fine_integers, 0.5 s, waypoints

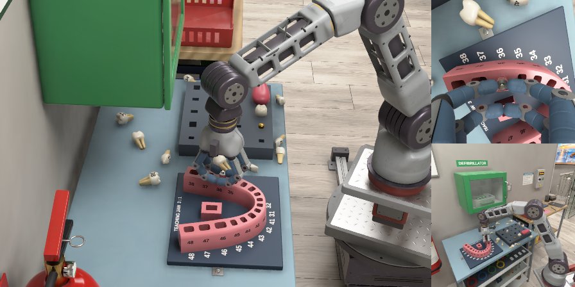R 785 -332 66, 0 0 -100, -3 100 0, 10, tips 18 -14 130, 18 13 130, -18 7 129, -18 -7 129. Base. Camera 1925 143 1100, -73 -32 -60, -41 91 3
78466,-33242,6648,-519,31368,-44,1034,1792,-1379,13007,1842,1254,13026,-1842,737,12858,-1842,-723,12864,0,0,0

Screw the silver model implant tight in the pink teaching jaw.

77401,-34858,6416,16822,26478,35,0,1891,-969,12797,1842,559,12724,-1842,437,12658,-1842,-423,12664,0,1,-1
